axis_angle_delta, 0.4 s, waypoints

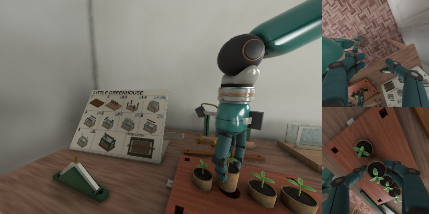R 341 -251 79, 1 1 -100, 34 -94 -1, 36, tips 0 -26 146, 12 27 147, -12 27 147. L 315 255 312, 0 0 -100, 97 26 0, 45, tips 0 32 146, 12 -31 147, -12 -31 147. Base. Head -22 8. Camera 194 -35 246, 92 -37 -14, -37 -93 0

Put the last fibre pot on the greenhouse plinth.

right position: -0.3 -0.1 -0.2; gripper: 2.1; thumb: 0.0 0.6 -0.1; index: 0.0 -0.5 -0.1; middle: 0.0 -0.5 -0.1
left position: 0.0 0.0 0.0; gripper: 4.5; thumb: 0.0 0.0 0.0; index: 0.0 -0.1 0.0; middle: 0.0 0.0 0.0
base: 0.0 0.0 0.0
